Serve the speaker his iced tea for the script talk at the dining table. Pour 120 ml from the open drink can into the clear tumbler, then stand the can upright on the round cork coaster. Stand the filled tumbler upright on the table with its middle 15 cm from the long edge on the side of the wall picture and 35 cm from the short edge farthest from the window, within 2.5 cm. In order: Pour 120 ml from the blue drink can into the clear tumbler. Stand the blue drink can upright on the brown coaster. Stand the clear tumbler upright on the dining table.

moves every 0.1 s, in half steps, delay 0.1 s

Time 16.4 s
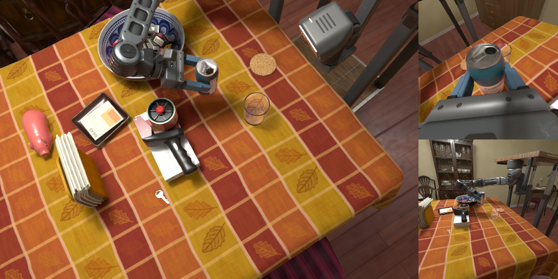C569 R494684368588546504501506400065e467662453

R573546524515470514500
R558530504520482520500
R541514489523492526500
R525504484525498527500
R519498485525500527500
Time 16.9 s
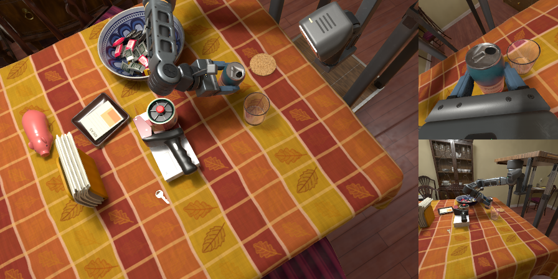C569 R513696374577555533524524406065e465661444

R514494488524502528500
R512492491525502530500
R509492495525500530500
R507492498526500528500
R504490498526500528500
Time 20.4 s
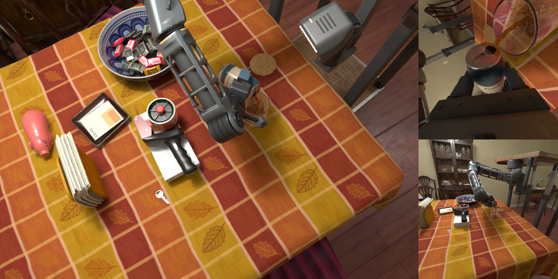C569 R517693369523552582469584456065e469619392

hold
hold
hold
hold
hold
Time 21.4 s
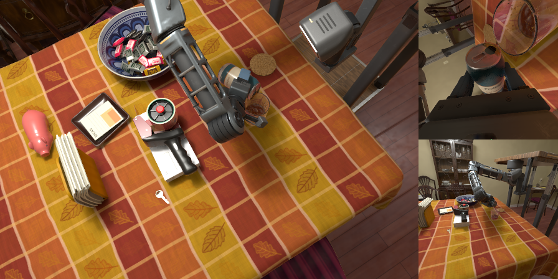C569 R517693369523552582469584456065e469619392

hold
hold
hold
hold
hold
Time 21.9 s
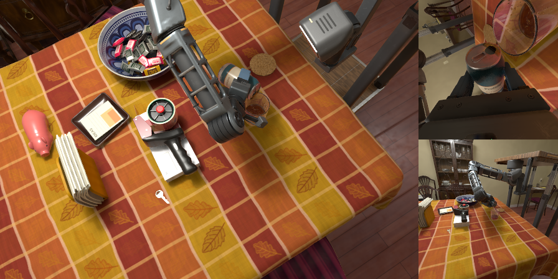C569 R517693369523552582469584456065e469619392

hold
hold
hold
R502494501504500505500
R504492501507500508500
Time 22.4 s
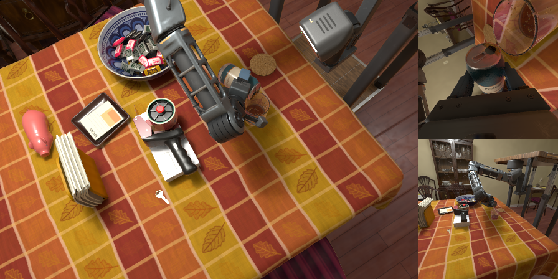C569 R517693369523552582469584456065e469619392

R506490499511500511500
R505488496513500515500
R506488495515500517500
R507488498515500517500
R507488498510500513500
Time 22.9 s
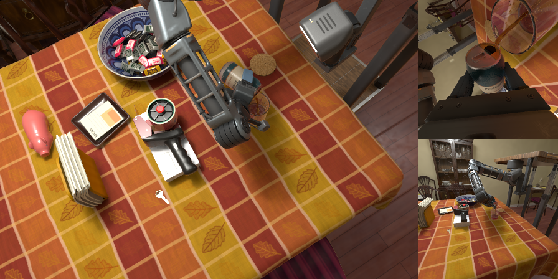C569 R518691368517545587459584464065e473618385

R504490498507500511500
R503494500
R502496501
hold
hold
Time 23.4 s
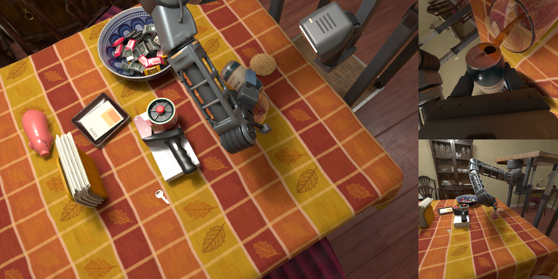C569 R519690368514541590453583470065e475616381

hold
hold
hold
hold
hold
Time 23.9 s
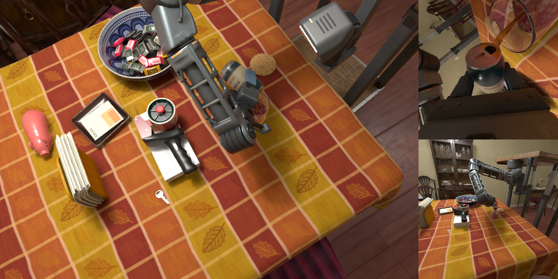C569 R519690368514541590453583470064e475616381

hold
hold
hold
hold
hold
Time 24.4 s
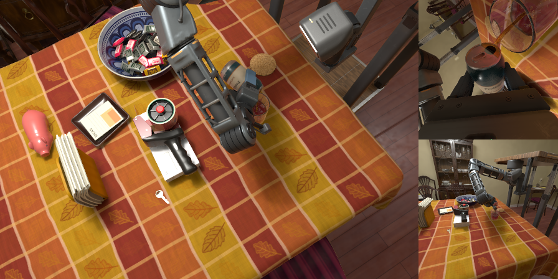C569 R519690368514541590453583470064e475616381

hold
hold
hold
hold
R500498503500500497500
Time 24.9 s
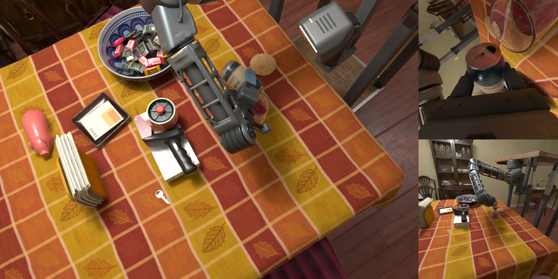C569 R519690368514541590453583470064e475616382

R500500503496500495500
R498502503490500490500
R495504506484500485500
R494508508480500480500
R494510508478500476500e478510548
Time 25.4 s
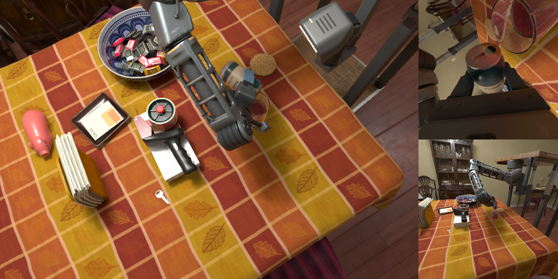C569 R518691369517546587459584464064e472617386

R495510506476500472500e478514551
R495506506476500472500
R496504505475500473500
R496500505475500473500
R499498504475500473500
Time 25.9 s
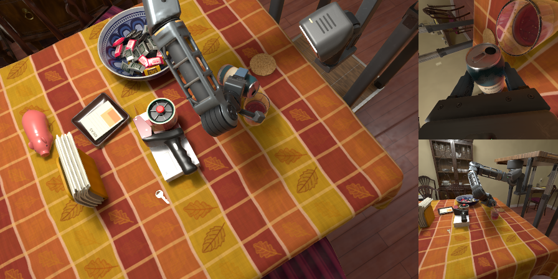C569 R517694370530558576479582446064e467621400

R500496503475500473500
R502496501475500473500
R502498501476502472500
R500498503476500472500
R499498502475500473500
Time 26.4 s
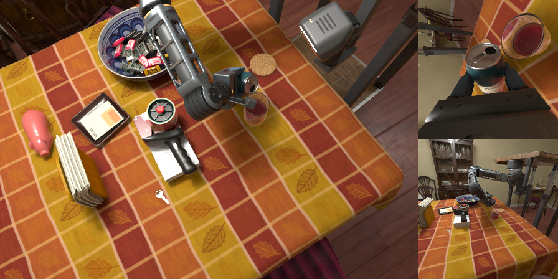C569 R517694370546564561499570428064e463628416

R500500503477500474500
R500502503476500472500e496540550
R498504503476500472500
R496504505475500473500
R494504508475500473500
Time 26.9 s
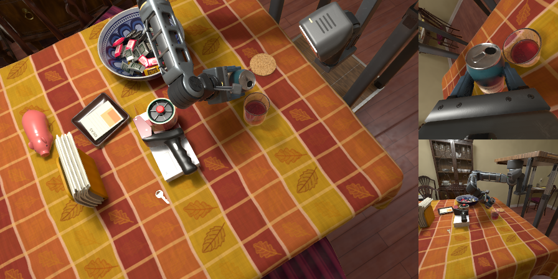C569 R516695371562563547514550414064e461639430

R490504510475500473500
R487504513475500473500
R485504519475500473500
R489504527477500474500
R499504537478500476500
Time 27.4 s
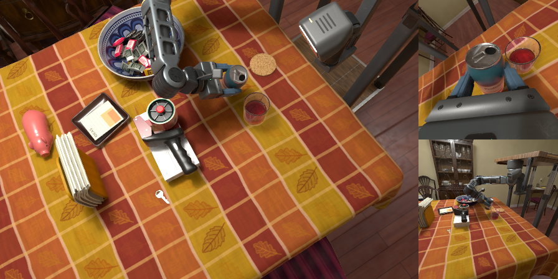C569 R513697374577555533524524406064e464654444

R527506554483500479500
R556508568487500485500e533534579
R572508574492498491500
R576508572495498494500
R576508569496500495500
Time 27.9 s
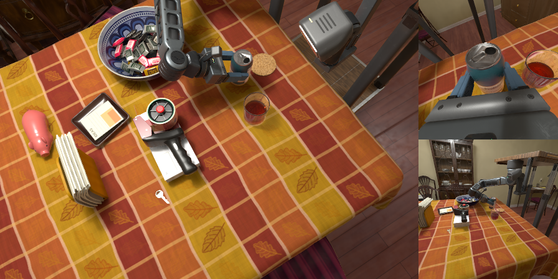C569 R522700388585545525526505404064e472665463

R574506568496500495500
R565506560498500496500
R555504550498500496500
R539504535
R524500521
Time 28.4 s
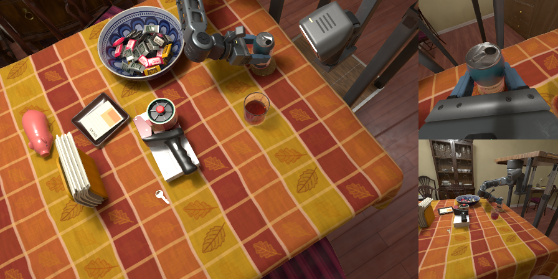C569 R540702405587542524526501403064e482670480

R511498509
R505498504
hold
hold
hold
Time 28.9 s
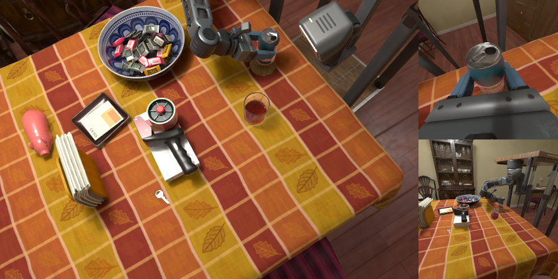C569 R543703408588542524526500403064e485670483

hold
hold
hold
R501498498
hold
